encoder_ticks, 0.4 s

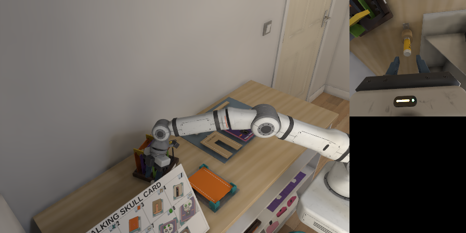R joints -40 61 43 16 63 -54, 628 548 154, 2 34 -94, -100 3 -1, 46. Torso joints 543. Base. Camera -34 1005 1049, 59 -54 -59, -70 -71 -5
1593,2739,2538,2231,2769,1432,46,543,0,0,2048

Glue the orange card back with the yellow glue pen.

1593,2760,2563,2239,2723,1419,46,543,0,0,2048
